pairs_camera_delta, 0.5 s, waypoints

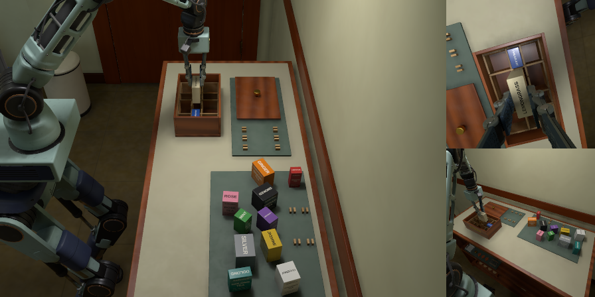R -92 -233 1502, 0 71 70, -100 0 0, 25. Base. Camera 1077, 1 -71 -71

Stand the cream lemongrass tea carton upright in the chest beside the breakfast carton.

position x=-2 y=-2 z=+11 rotation rx=+0.2 ry=+0.0 rz=-0.1 grip=-12 | base forward=+0 left=+0 turn_left=+0.0
